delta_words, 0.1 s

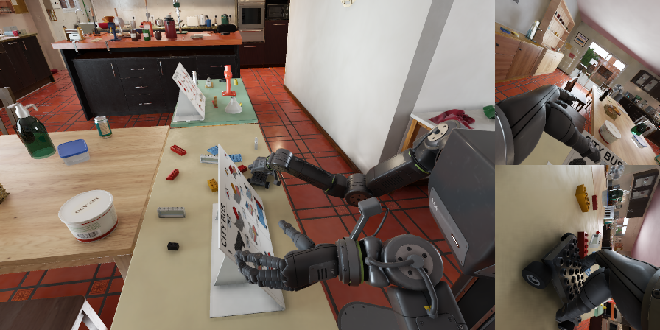R 60 635 903, 19 76 62, -96 0 29, 77, tips 13 -5 104, 20 84 106, 5 84 105, -8 33 55, -18 33 50. L 24 330 276, -66 23 71, 73 -1 68, 81, tips 13 10 103, 18 -89 104, 3 -89 105, -11 -90 102, -24 -88 86. Base. Camera 1425, 0 55 83, 100 1 0

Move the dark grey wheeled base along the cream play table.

R right 0 close 8t500506500i500497500m500495500r500500500l500500500 L right 0 tipaway 0 B500500500
